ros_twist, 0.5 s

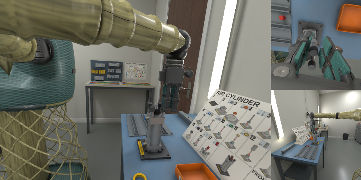R 678 -431 218, 0 0 -100, -17 -98 0, 26. Base. Camera 471 -862 376, 16 96 -22, 99 -15 6

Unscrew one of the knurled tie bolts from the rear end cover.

twist: {linear: {x: -0.021, y: -0.024, z: 0.000}, angular: {x: 0.01, y: 0.00, z: -1.95}}
gripper: {position: 0.026}
cmd_vel: {linear: {x: 0.000, y: 0.000}, angular: {z: 0.000}}
